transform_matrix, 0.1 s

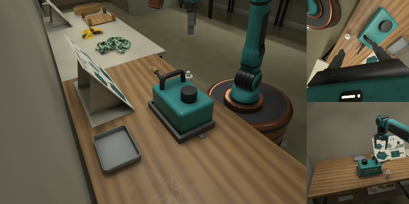R 661 10 330, 0 0 -100, 82 57 0, 84. Camera 1247 487 583, -49 -62 -62, -74 67 -9
matrix: -0.572 0.820 -0.003 0.661 0.820 0.572 0.000 0.010 0.002 -0.003 -1.000 0.330; gripper: 0.084

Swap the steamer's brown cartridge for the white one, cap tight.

matrix: -0.103 0.995 -0.004 0.696 0.995 0.103 0.001 0.039 0.002 -0.004 -1.000 0.312
